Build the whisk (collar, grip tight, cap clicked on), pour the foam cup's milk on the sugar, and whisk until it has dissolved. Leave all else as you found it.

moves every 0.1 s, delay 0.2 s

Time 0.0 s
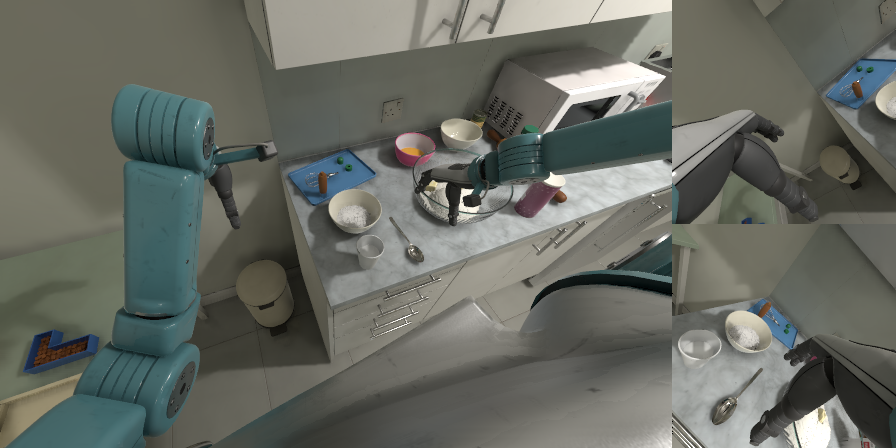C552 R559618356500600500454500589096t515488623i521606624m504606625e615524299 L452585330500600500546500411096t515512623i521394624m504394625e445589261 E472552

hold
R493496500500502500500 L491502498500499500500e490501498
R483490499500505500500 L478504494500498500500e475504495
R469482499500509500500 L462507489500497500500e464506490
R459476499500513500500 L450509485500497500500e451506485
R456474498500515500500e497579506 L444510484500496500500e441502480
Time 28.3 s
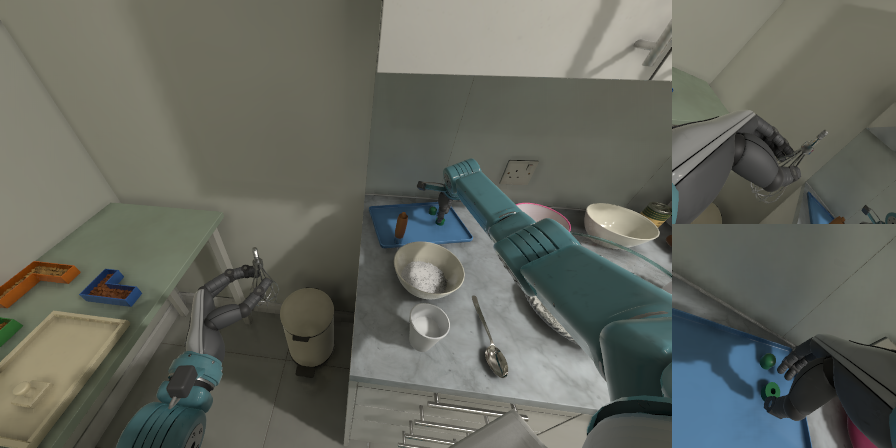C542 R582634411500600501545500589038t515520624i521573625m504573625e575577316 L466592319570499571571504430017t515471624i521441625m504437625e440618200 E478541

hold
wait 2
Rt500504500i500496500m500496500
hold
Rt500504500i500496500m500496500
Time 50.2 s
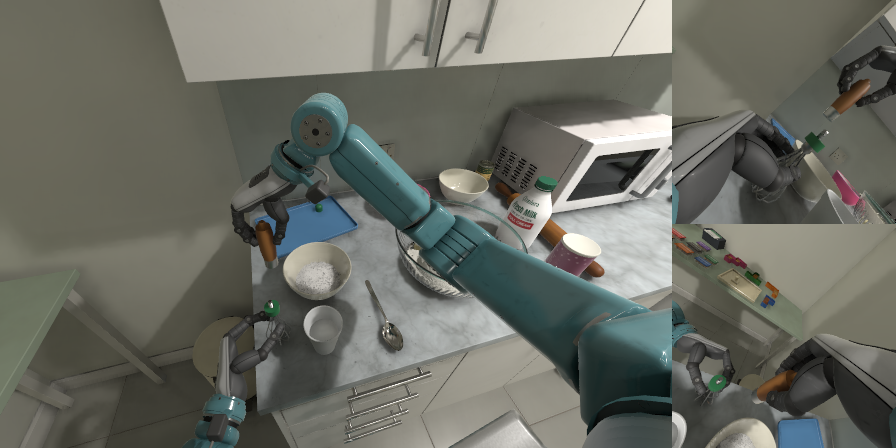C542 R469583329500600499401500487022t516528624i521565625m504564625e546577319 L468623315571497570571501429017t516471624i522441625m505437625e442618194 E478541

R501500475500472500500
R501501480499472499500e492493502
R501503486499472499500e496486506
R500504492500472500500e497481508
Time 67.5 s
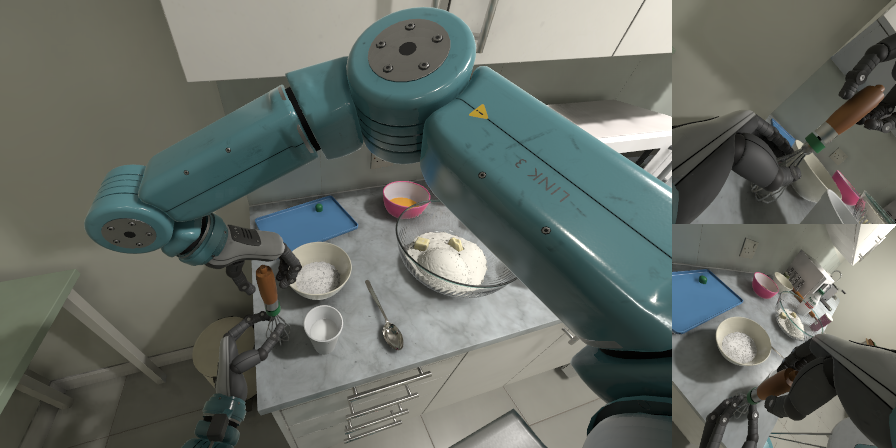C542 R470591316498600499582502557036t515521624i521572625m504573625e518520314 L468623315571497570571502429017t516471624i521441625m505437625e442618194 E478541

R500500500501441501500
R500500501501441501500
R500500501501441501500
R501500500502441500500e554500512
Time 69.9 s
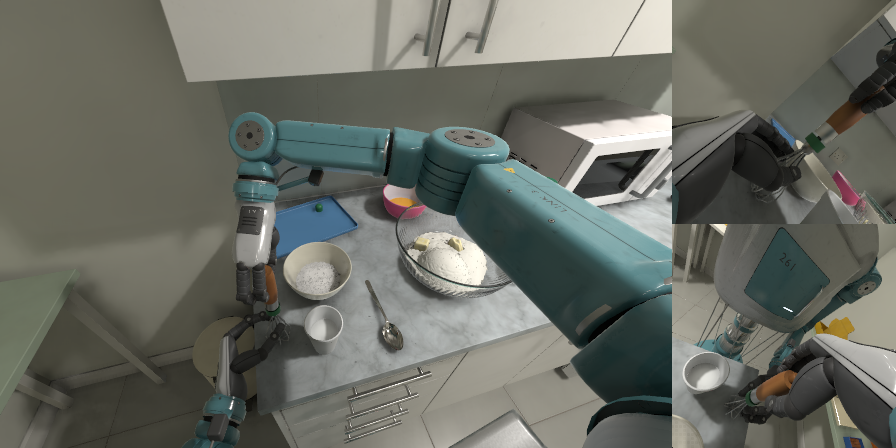C542 R471591316498600499494499400036t515521624i521572625m504573625e537545325 L468623316571497571571502429017t516471624i521441625m505437625e442618194 E478541

hold
R500500500t500501500i500498500m500498500
Rt500504500i500495500m500495500
hold
Rt500504500i500495500m500495500
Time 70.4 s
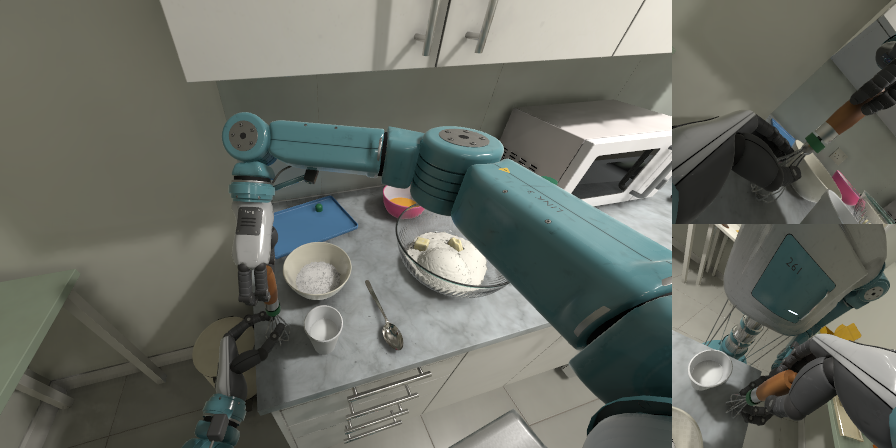C542 R470591316498600500495500400033t515522624i521570625m504571625e537545325 L468623316571497571571502429017t516471624i521441625m505437625e442618194 E478541

Rt500503500i500495500m500495500
Rt500500501i500495500m500495500
Rt500498500i501500500m500495500
Ri500501500m500495500
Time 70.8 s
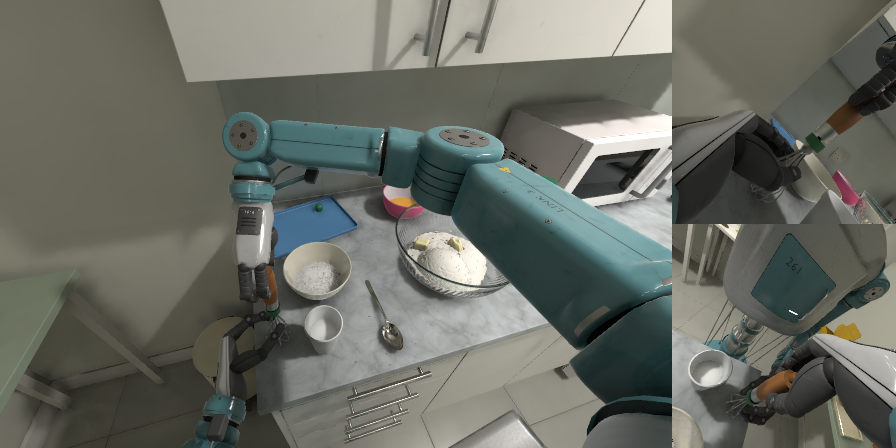C542 R470591316498600500495500400025t515525624i521565626m504565625e537545325 L468623316571497570571502429017t516471624i521441625m505437625e442618194 E478541

Rm500495500
Rt500503500i500498500m500499500
Rt500508499i500494499m500499499
Rt500510498i500493498m500499498
R500500500499501500500t500509498i500494498m501497498
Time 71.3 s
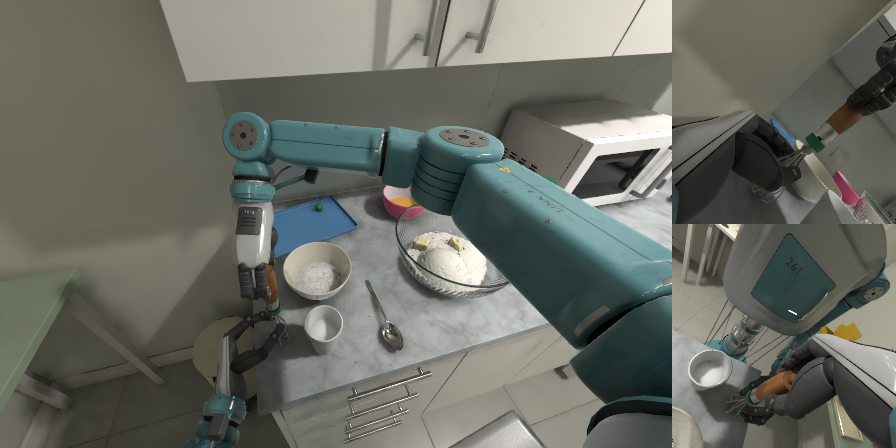C542 R470591316498600500495500400025t515524624i521565626m504561626e537545325 L468623316571497571571502429017t516471624i521441625m505437625e442618194 E478541

R500500500499512500500t501510498i500493498m501496498
R500500501500525500500t501512497i499492497
R500500501500539499500e536497506
R499500501499549499500t502513497i499491497m500495498
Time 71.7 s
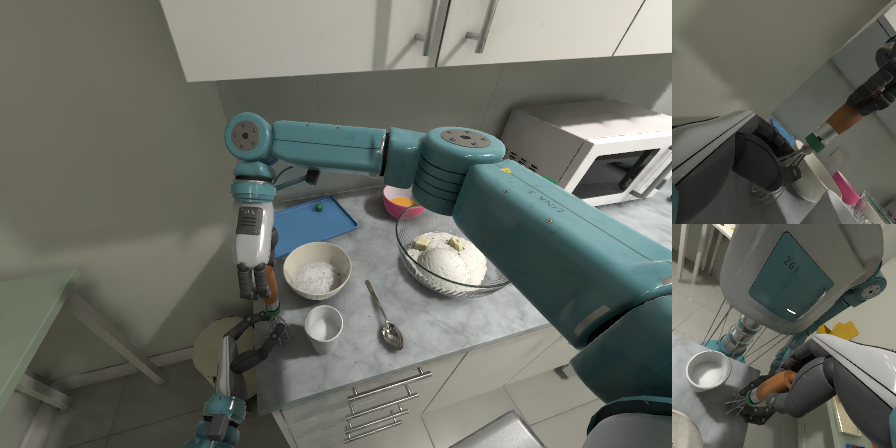C542 R470591316498600500477499403022t514526624i522564625m504562625e542545326 L468623316571497570571502429017t516471624i521441625m505437625e442618194 E478541

R499500501499553500500t502515496i499490497m500494498
R500500501499553500500t503517496i500489497m500493498e543483499
R500500500499549501500t503518496i499488497
R499500500499544501500e521472496
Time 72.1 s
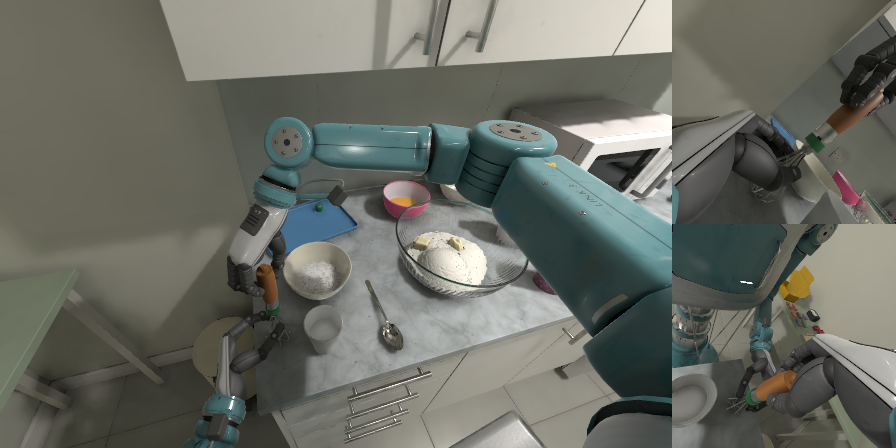C542 R470592317500600500418500443021t515526624i521564625m504561625e559541327 L468623316571497570570502429017t516471624i521441625m505437625e442618194 E478541

R499500500499541500500
R500500501499539500500
R501501500498539500500e500493499
R501501501498541499500
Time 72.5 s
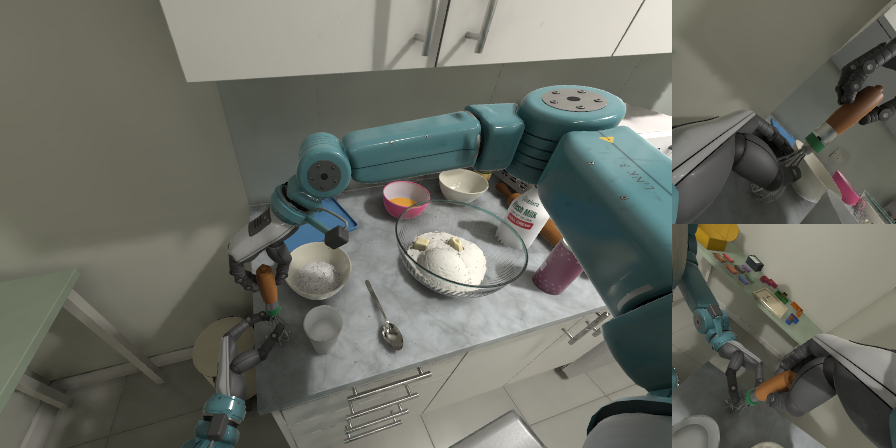C542 R470591317499600500400499500021t515526624i521564625m504561625e565530325 L468623316571497570570502429017t516471624i521441625m505437625e442618195 E478541

R500500502499545500500
R499500502500549500500
R499500501499553500500
R500501501499554499500e455495499
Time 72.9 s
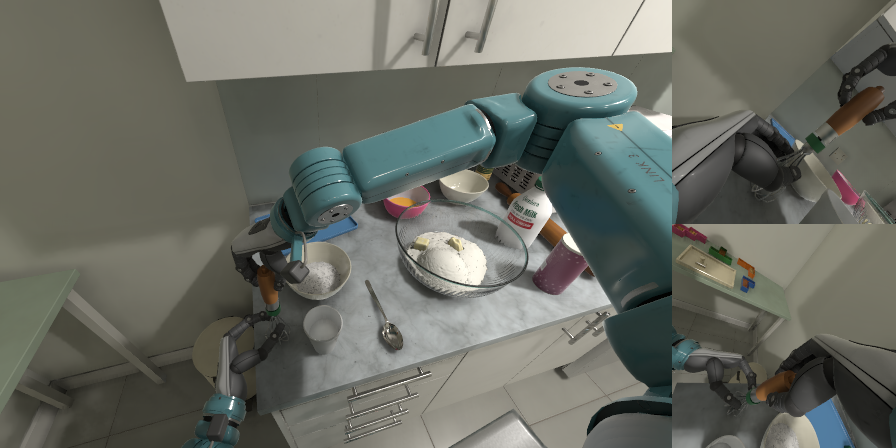C542 R470591317499600499414500551021t515526624i521564625m504561625e560529326 L468623315571497570570502429017t516471624i521441625m505437625e442618194 E478541

R500501501500555499500
R500500501500555499500
R501500500499555499500e451502491
R501501500499555499500e455490485
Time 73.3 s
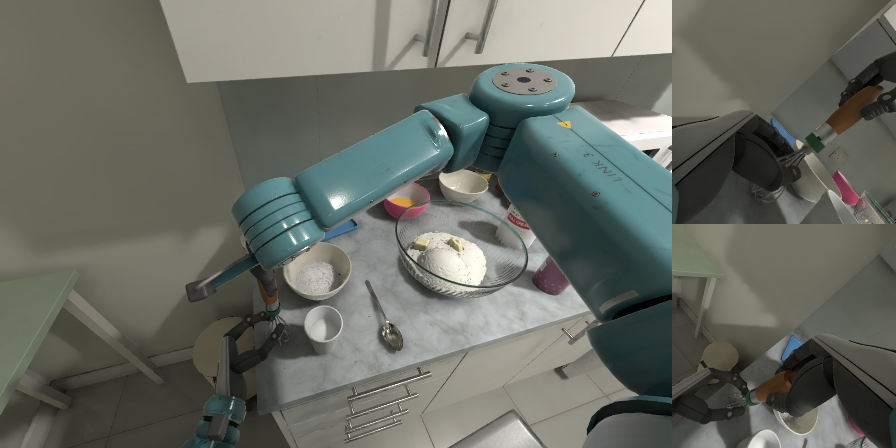C542 R470592317498600498484502599021t515526624i521564626m504561625e540529325 L468623316571497571571502429017t516471624i521441625m505437625e442618195 E478541

R501501500499555498500e457480480
R501501500499554498500e461479478
R500500499500554499500
R500500499500551500500e480520495
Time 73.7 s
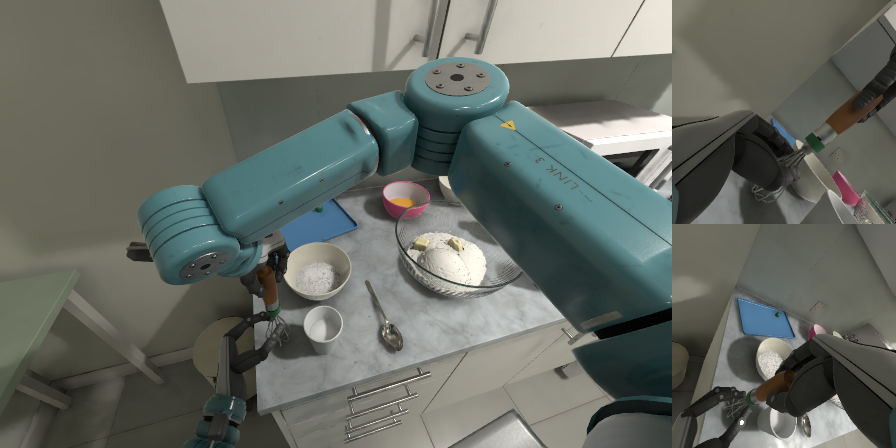C542 R471592317498600497559503581021t515526624i521564626m504561625e523523317 L468623316571497570571502429017t516471624i521441625m505437625e442618195 E478541

R501501499499541499500e484504492
R501501500499528499500e483473481
R500500500500515500500e488471483 Lt500475491
hold
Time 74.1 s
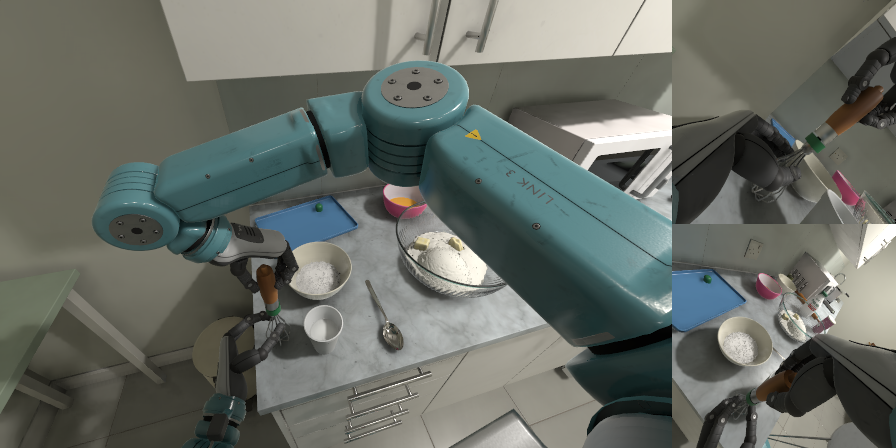C542 R471592317498600498593503536021t515526624i521564626m504561625e515521312 L468623315571497570571501429017t516471624i521441625m505437625e442618194 E478541

Li499516493m499509496
hold
Rt503516496i500489497m500495498
R499500500t501507498i500495498m500498499
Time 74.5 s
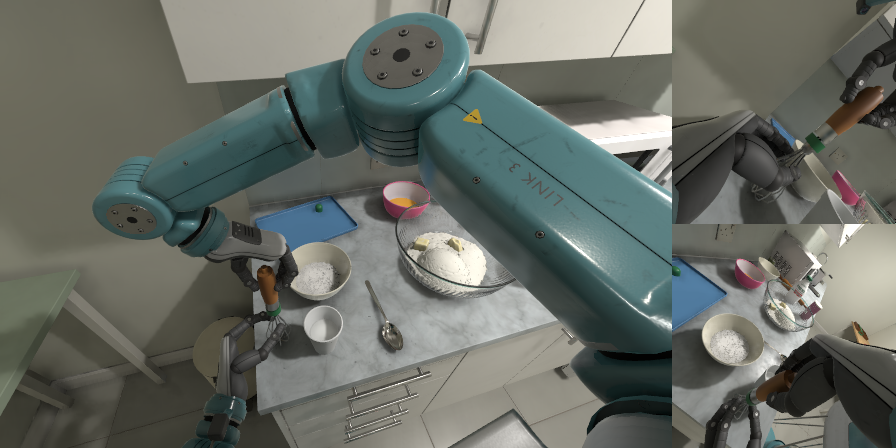C542 R471592317498600498596503528021t515526624i521564626m504561625e514519311 L468623316571497570571502429017t515471624i521441625m504437625e442618195 E478541

Rt500499500i500501500m500501500
R499500500501500500500
R499500500t500499500i499502500m500502500
R498501500501489500500t500498500i500502500m500502500e504505504
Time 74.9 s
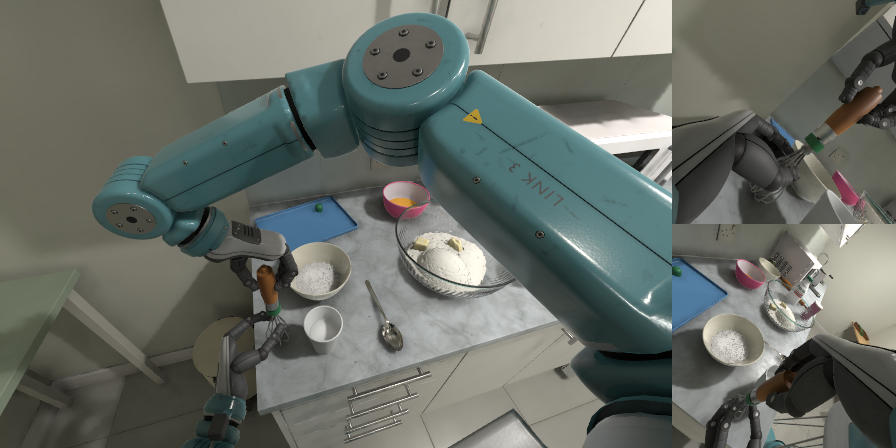C542 R471592317498600498596503529024t515525624i521565626m504562626e514519311 L468623316571497570571502429017t515471624i521441625m504437625e442618195 E478541

R498501500501475500500t500496500i500504500m500504500e509511510
R499501500501460500500t500494500i500506500m500510500e517515516
R500500501501449500500t500497500m500508500e524509517
R500500500501443501500t501500500
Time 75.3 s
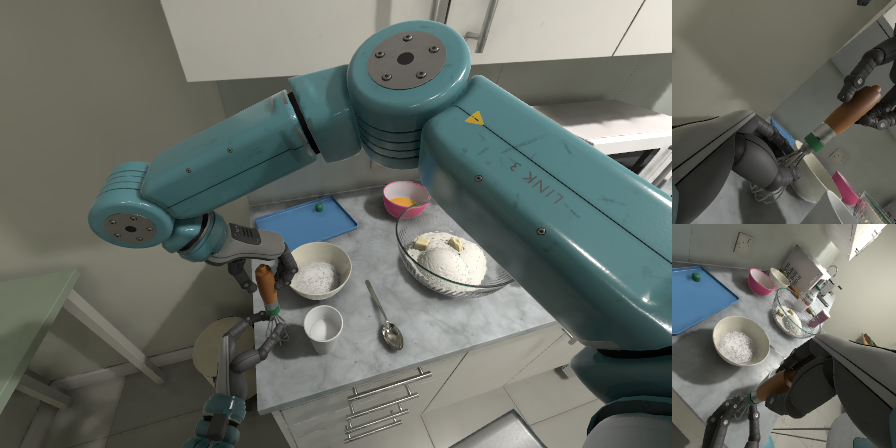C542 R470592317498600499586502551030t515522624i521568626m504565626e518522314 L468623316571497570571502429017t515471624i521441625m503437625e442618194 E478541

R499500500501441501500t500502500
R500499500501441501500
R501500500501441500500e546493512
R500500500501441501500
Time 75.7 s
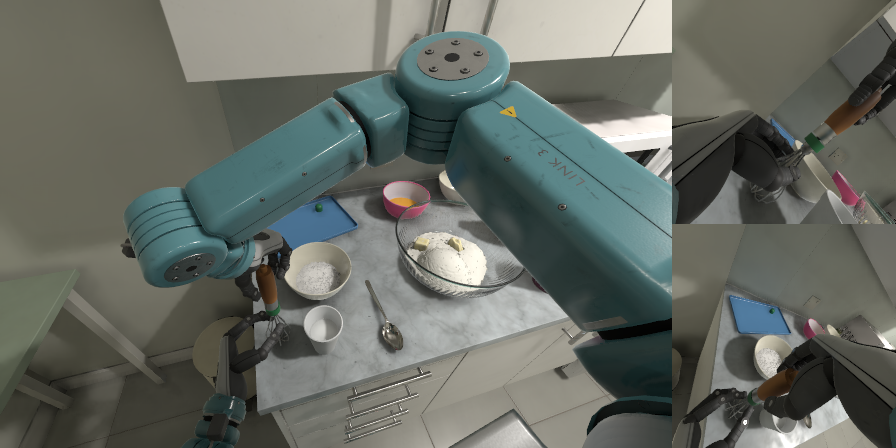C542 R470592317498600499510501599036t515521624i521572626m504572626e532521320 L468623316571497570571502429017t515471624i521441625m503437625e442618195 E478541

R500500500501441501500e555501509
R501500500501442501500
R501500501501444500500e546504502
R500501501501450500500
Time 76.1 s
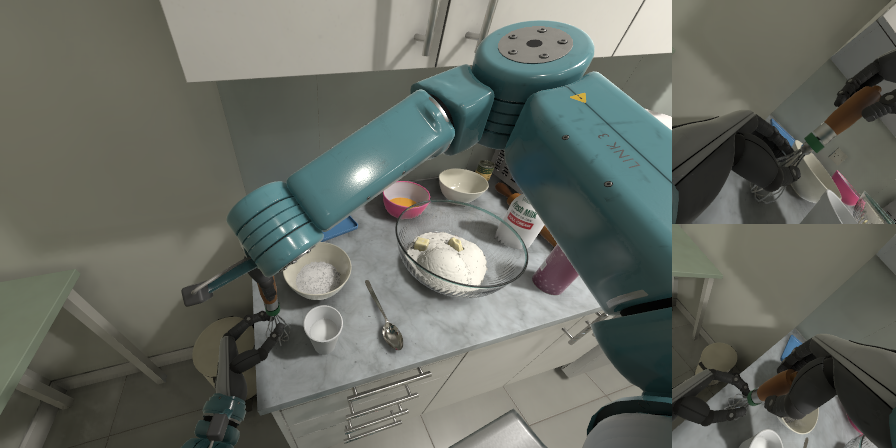C542 R470592317498600499439500579036t515521624i521572626m504572626e554521324 L468623316571497570571502429017t515471624i521441625m503437625e442618195 E478541

R499500501500459501500
R499500502500465501500
R500500502500467501500
R499499501501467501500e506522505
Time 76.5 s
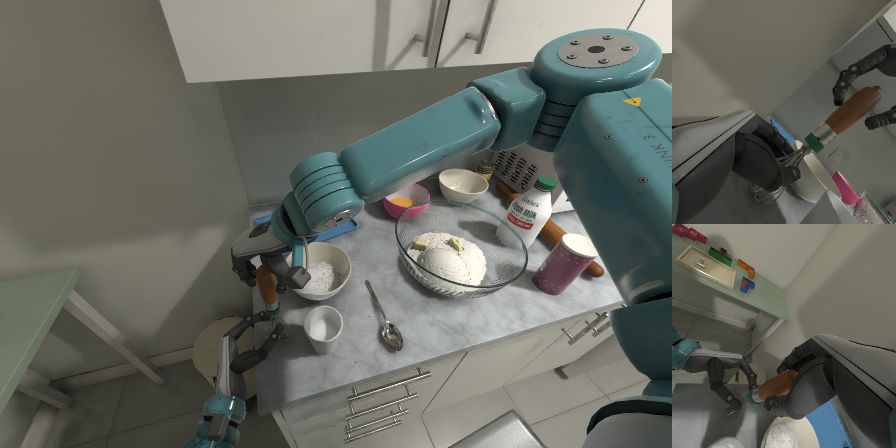C542 R470592317499600499403499524036t515521624i521572626m504572626e563522324 L468623316571497570571502429017t515471624i521441625m503437625e442618195 E478541

R499500501501467501500e503541508
R500501501501466500500e498549508
R501501500501461500500e487547506
R501501500501452500500
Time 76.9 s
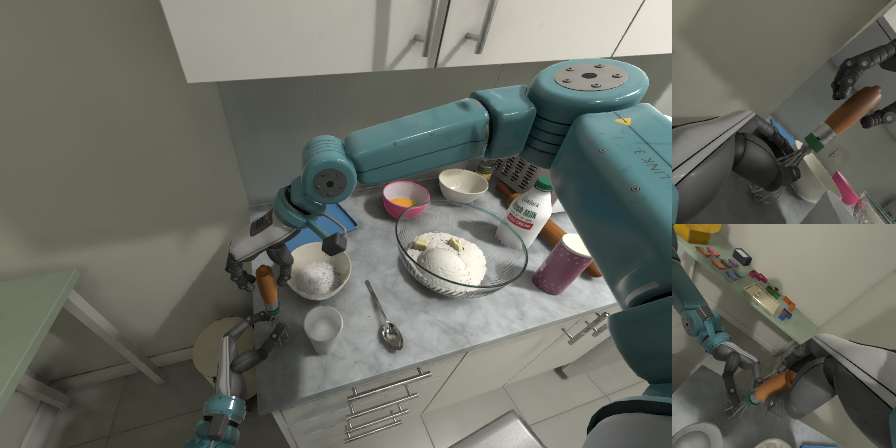C542 R470592317498600499403498477036t515521624i521572626m504572626e564535326 L468623316571497570571502429017t515471624i521441625m503437625e442618195 E478541

R500501500501445500500
R499500500501442500500
R499500500501445501500
R499500500501456501500e456496494
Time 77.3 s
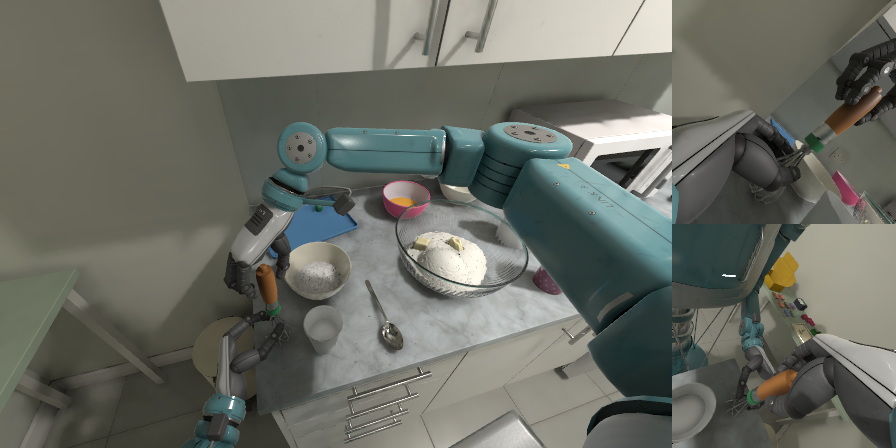C542 R470592317498600499441498419036t515521624i521572626m504572626e549546327 L468622316571497571571502429017t515471624i521441625m503437625e442618194 E478541

R500500500502470500500
R500500500502485499500
hold
hold
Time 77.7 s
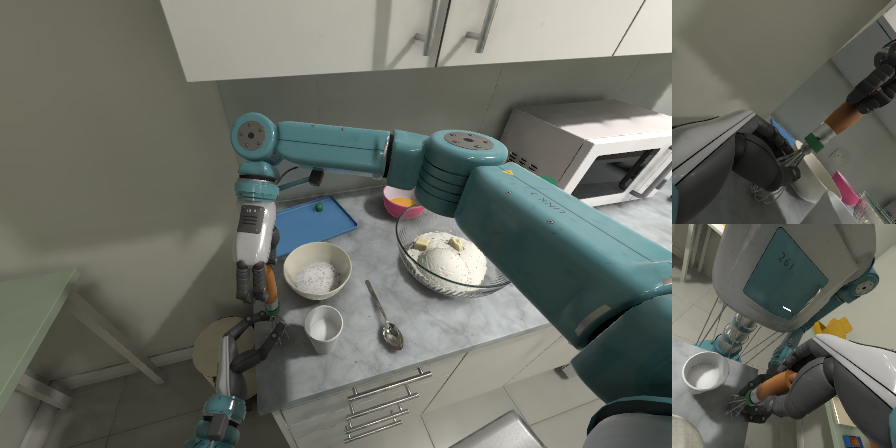C542 R470592317497600498493498400036t515521624i521572626m504572626e536545325 L468623316571497571571502429017t515471624i521441625m503437625e442618195 E478541

hold
hold
Rt500505500i500494500m500495500
Rm500494500
Rt500505500i500494500
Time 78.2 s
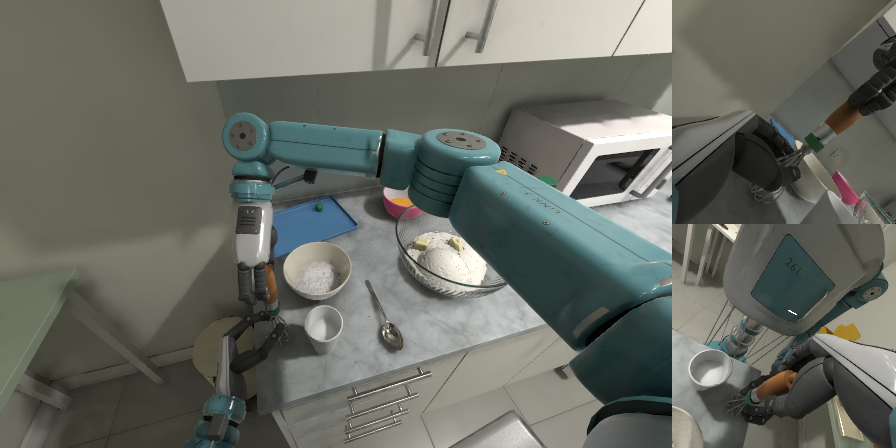C542 R470592317498600499495499400034t515522624i521571626m504571626e536545325 L468623316571497571571502429017t515471624i521441625m503437625e442618195 E478541

Rt500505500i500494500m500494500
Rt500499500i500494500m500494500
Ri500499500m500494500
Ri500500499m500494499
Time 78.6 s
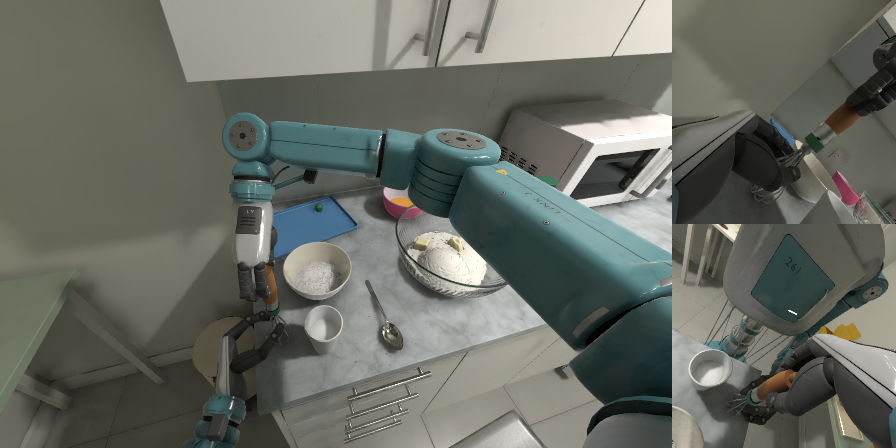C542 R470592317498600499495499400024t515525625i521565626m504563626e536545325 L468623316571497571571502429017t515471624i521440625m503437625e442618194 E478541

Rt501510498i500494498m500499499
Rt501517496i500489497m500498498
Rt501515497i500490498
R500500501500504500500t501515496i500489497m501497498e505496501
R500500501500517500500m501496499
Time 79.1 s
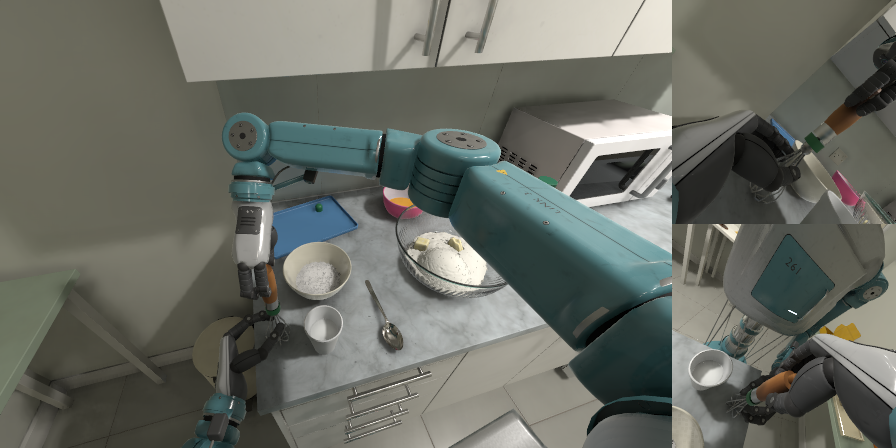C542 R470592317498600499495499400022t515526624i521564626m504562625e536545325 L468623316571497571571502429017t515471624i521440625m503437625e442618195 E478541

R500500501500531500500
R500500500500543499500t503517496i499488496m500495498e540498506
R499500500499551499500t503519495i498487496m500494498
R499500501499554500500t504520495i498486496e546488501
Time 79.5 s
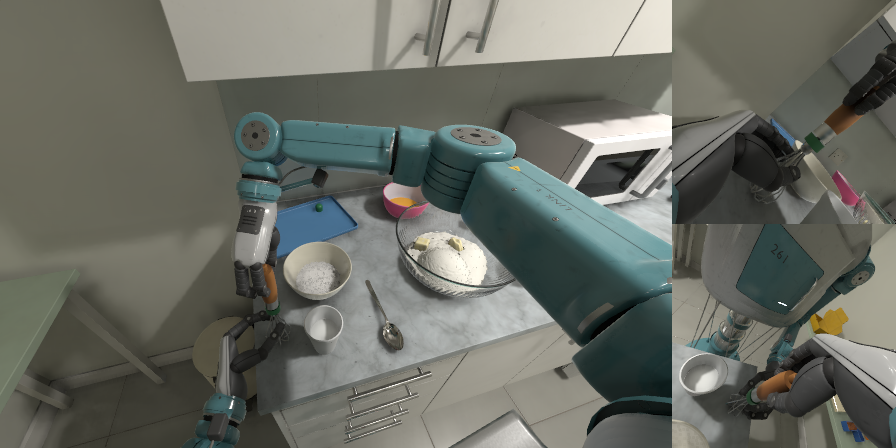C542 R470592317499600500465499406022t514526624i522563626m504562625e547544327 L468622316571497570571502429017t515471624i521440625m503437625e442618194 E478541

R499500501499552500500
R499500501499548500500i499486495e527474497
R499501500499544500500
R500500501499541500500
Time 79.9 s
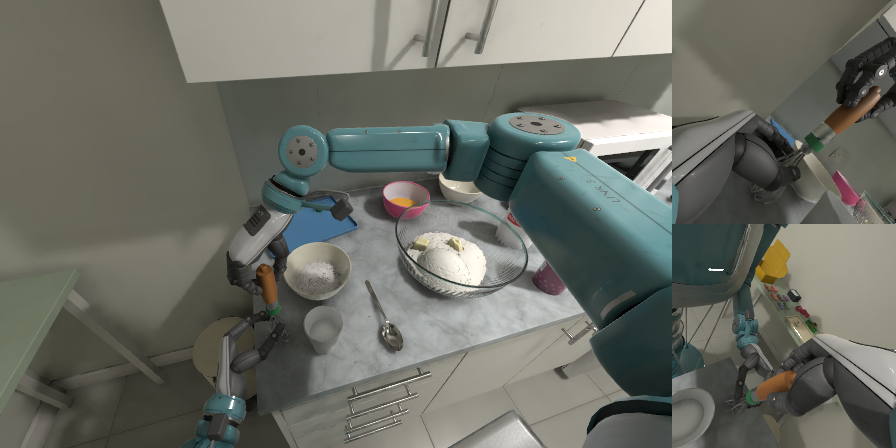C542 R470592317500600499410500456021t515527625i521564626m504562625e562537327 L468623316571497570571502429017t515471624i521440625m503437625e442618195 E478541

R501501500499539499500 Lt500476492i499517493m501510497
R500501500499538499500e496491499
R499501501500541499500
R499501502500545500500
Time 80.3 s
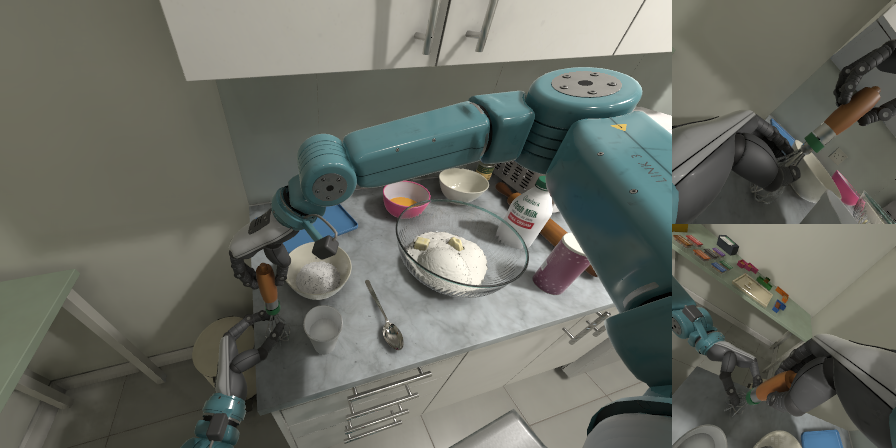C542 R470592317500600499401501513021t515527625i521563626m504562625e564528325 L468622316571497570570502429017t515471624i521440625m504437625e442617194 E478541

R500500502499549500500
R500500502499552499500
R500501502500554499500e453495497
R500501501500555499500
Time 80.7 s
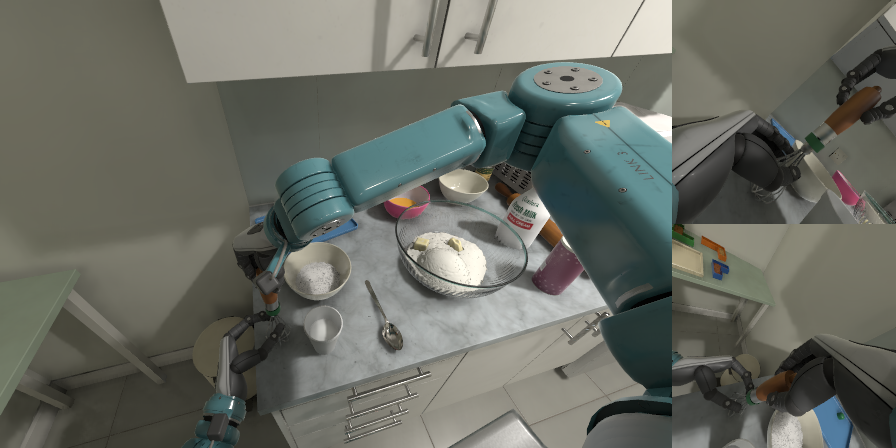C542 R470592318500600497436502577021t515526625i521563626m504562625e553528326 L468623316571497570571502429017t515471624i522440625m504437625e442618195 E478541

R501500501500555499500
R501500501499555498500e454505490
R501501500499554498500e456494485
R501501499500554498500e460483481
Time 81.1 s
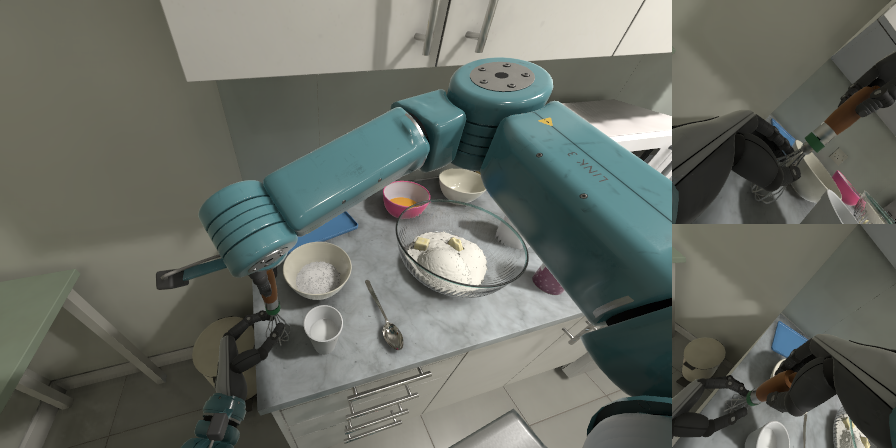C542 R470592318499600497500503600021t515526625i521563626m504562625e534528323 L468623316571497571571501429017t515471624i522440625m504437625e442617195 E478541

R501500499500554498500e464481479
R500500500500554499500e473502487
R500500501500548499500
R501501500500538499500e486502492
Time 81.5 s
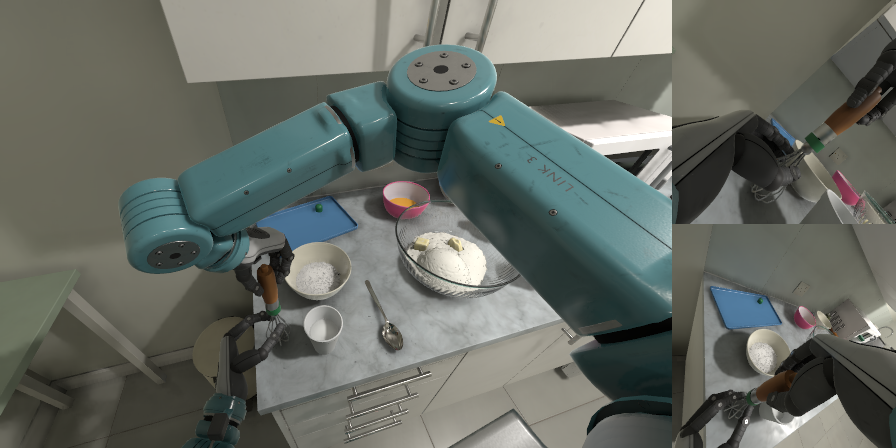C542 R471592318498600497577503563021t515526625i521563626m504562625e520524316 L468623316571497570571501429017t515471624i522440625m504437625e442618195 E478541

R501500500500524499500e487485488
R500500500500511500500
hold
hold
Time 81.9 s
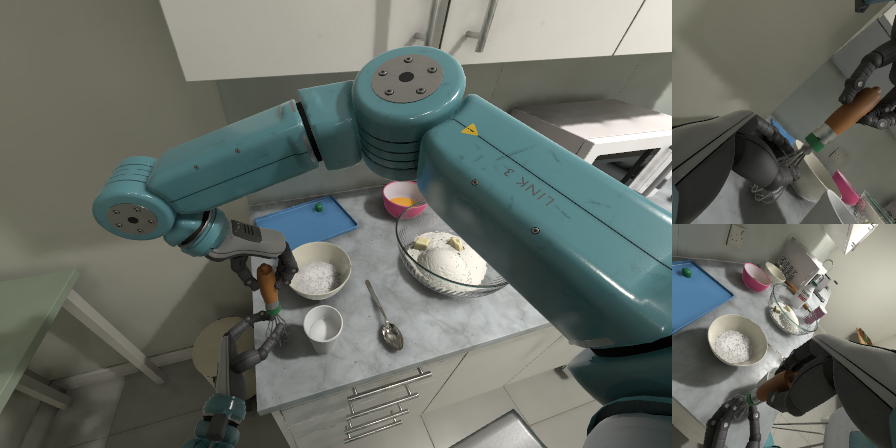C542 R471592318498600497596503529021t515526625i521563626m504562625e515523313 L468623316571497570571501429017t515471624i522440625m504437625e442618195 E478541

R500500500
Rt503515496i499489497m500496498
Rt501505499i500496499m500499499
Rt500499500i500501500m500501500
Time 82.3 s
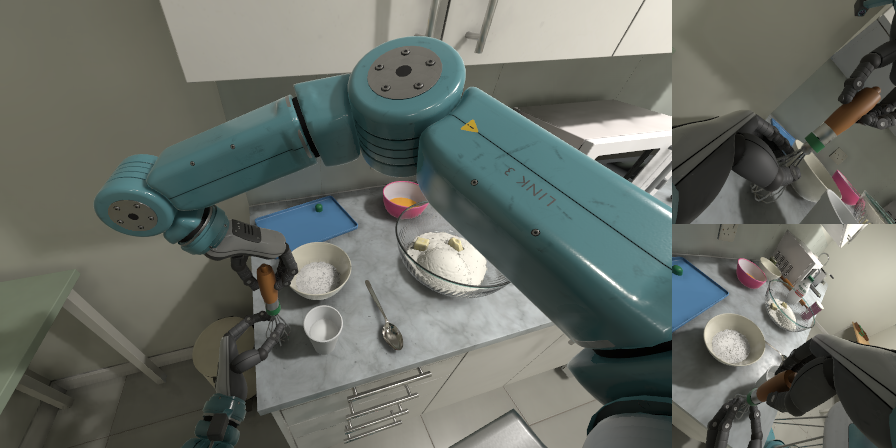C542 R471592318498600497596503529022t515526625i521564626m504562625e515523313 L468623316571497570571501429017t515471624i522440625m504437625e442618195 E478541

R499500500t500499500i500501500m500501500
R498500499501497499500t500498500i500502500m500502500
R498501499501485499500t500498500i500502500m500503500e503505503
R499501499501471500500t500495500i500506500m500508500e510515511
R500500500501457501500t500495500i500507500m500508500
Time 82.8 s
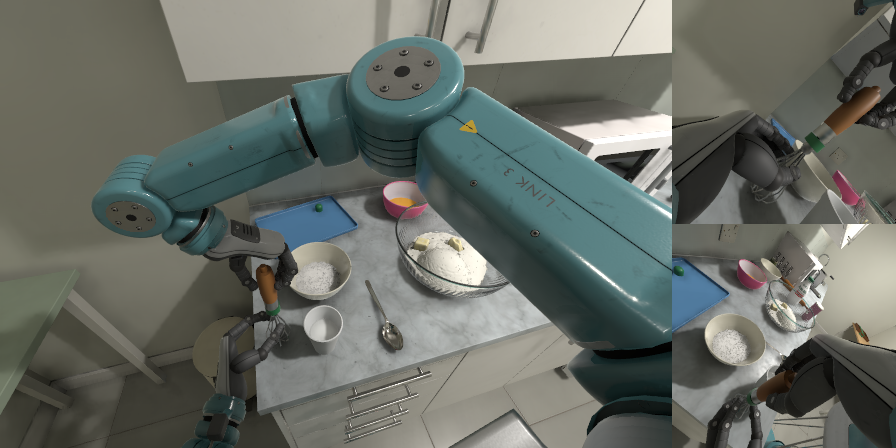C542 R470592317499600498594502533026t514524625i521566626m504564625e515523313 L468623316571497570571501429017t515471624i522440625m504437625e442618194 E478541

R500500501501447501500t501498500i500505500e523490510
R499500500500442501500
R500500500500441501500
R501500501500441501500t500501500
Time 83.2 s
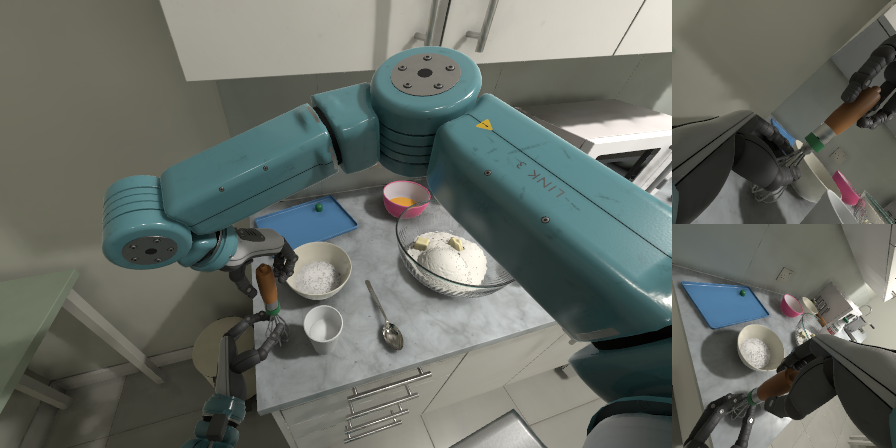C542 R470592317499600498545502589037t515520625i521572626m504572625e524522318 L468623316571497570571502429017t515471624i522440625m504437625e442618195 E478541

R501500501500441501500
R500500500500441502500e555502512
R500500499500441502500
R500500500501444501500e551505505
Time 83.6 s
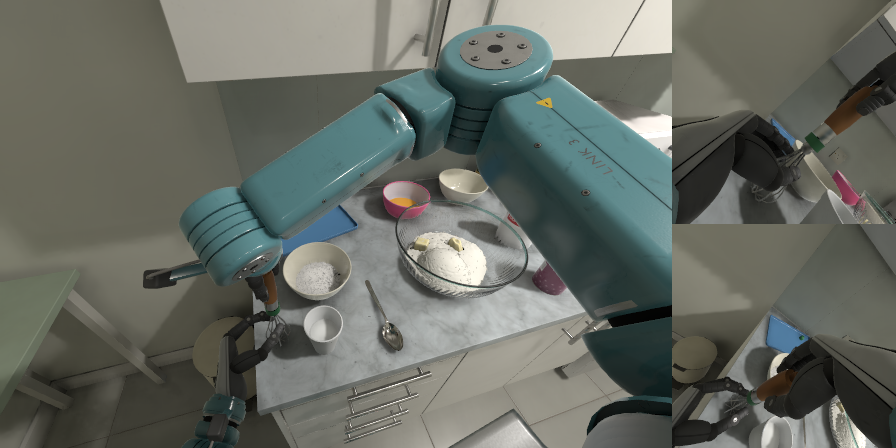C542 R470592317500600498471502596036t515521625i521572626m504572625e544521323 L468623316571497570571502429017t515471624i522440625m504437625e442618194 E478541

R500500501500447501500
R500500501500453501500e529501499
R500500502500461502500
R499500502500465502500
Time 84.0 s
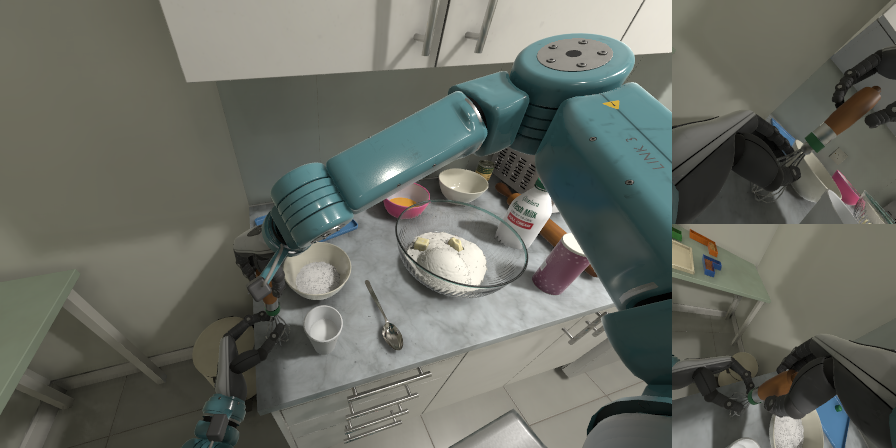C542 R470592317500600498411501546036t515521625i521572626m504572625e561523324 L468623315571497570571502429017t515471624i522440625m504437625e442618194 E478541

R499500502500466501500
R499500501500465501500e503531507
R499500500500464501500e500549508
R501501501500463500500e492553506
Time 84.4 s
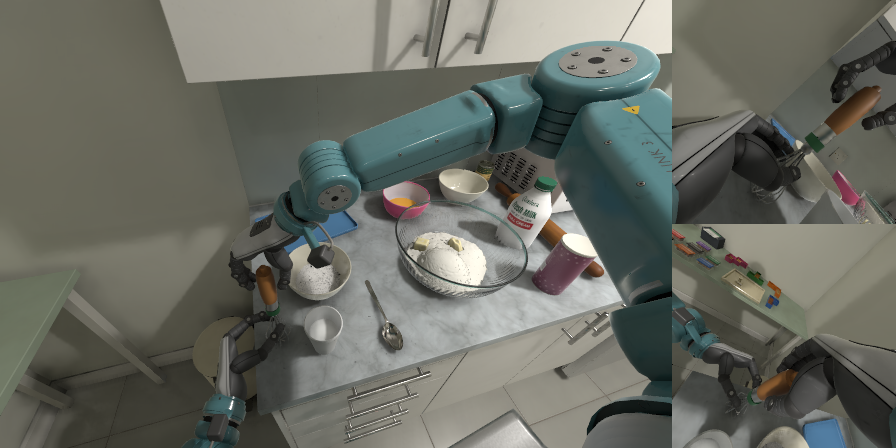C542 R470592317499600498401499490036t515521625i521572626m504572625e564528325 L468623316571497570571502429017t515471624i522440625m504437625e442618195 E478541

R501501501501455500500e477543504
R500501500501446501500
R499500500501441502500
R499499500501441502500
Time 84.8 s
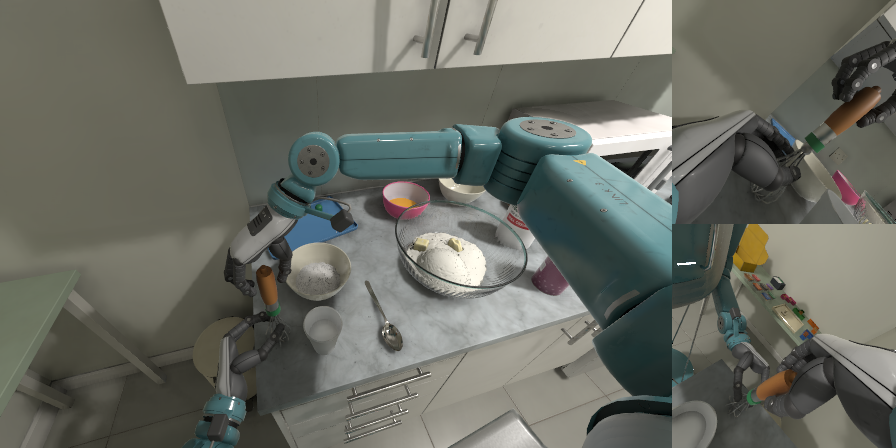C542 R470592317500600498427498432036t515521625i521572626m504572625e556546327 L468622315571497571571502429017t515471624i522440625m504437625e442618194 E478541

R500500500501451501500e452494494
R500500500501464500500
R500500501501479500500
hold
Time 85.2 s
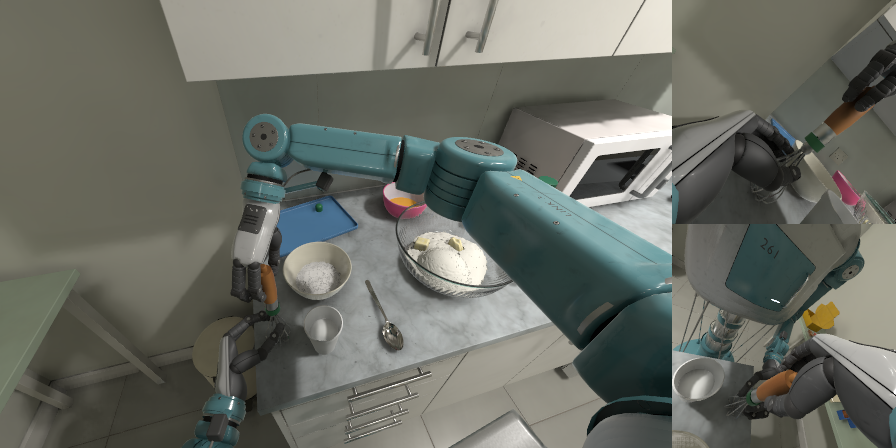C542 R470592317498600497483497402036t515521625i521572626m504572625e538547325 L468623315571497571571501429017t515471624i522440625m504437625e442618194 E478541

hold
hold
hold
Rt500506500i500493500m500495500
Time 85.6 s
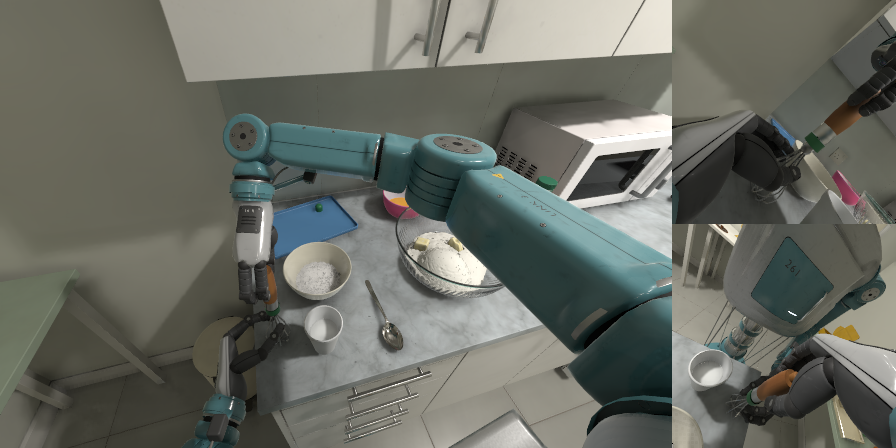C542 R470592317499600497495497400036t515521625i521572626m504572625e535547325 L468623315571497571571502429017t515471624i522440625m504437625e442618194 E478541

hold
Rt500506500i500492500m500495500
Rt500505500i500492500m500494500
Rt500500499i500497499m500495500
Rm500494500
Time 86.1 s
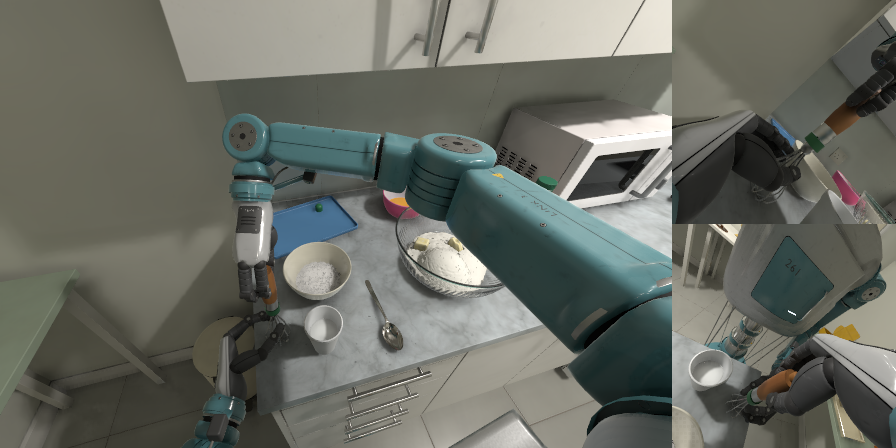C542 R470592317499600498495497400025t515526625i521566627m504566626e535547325 L468623315571497571571502429017t515471624i522440625m504437625e442618194 E478541

Rm500494500
Rt500505499i500495499m500499499
Rt501512498i499491498m500498498
Rt501516497i499489498m501498498
